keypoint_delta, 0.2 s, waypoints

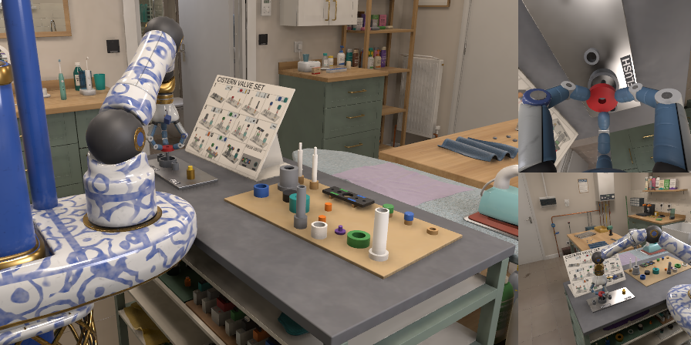R -298 435 1542, -1 100 1, -97 -1 24, 37, tips 0 -31 133, 22 12 132, -22 11 132. Base. Camera 503, 0 32 95, 100 0 0

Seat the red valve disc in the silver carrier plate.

R499503500486500504514501497t500508496i496494497m506496497
